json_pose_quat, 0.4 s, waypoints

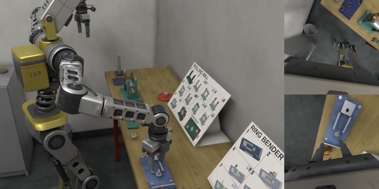R 190 -629 100, 0 1 -100, 98 22 0, 46. L 339 342 342, 0 0 -100, 0 -100 0, 110. Base. Camera -307 -1277 815, 49 74 -46, 83 -55 1
{"right": {"position": [0.190, -0.629, 0.100], "rotation": [0.004, -0.624, -0.781, -0.003], "gripper": 0.046}, "left": {"position": [0.339, 0.342, 0.342], "rotation": [0.001, 1.000, 0.000, 0.000], "gripper": 0.110}, "base": [0.000, 0.000, 0.000]}

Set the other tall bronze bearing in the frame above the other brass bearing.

{"right": {"position": [0.165, -0.705, 0.080], "rotation": [0.002, -0.658, -0.753, -0.001]}}
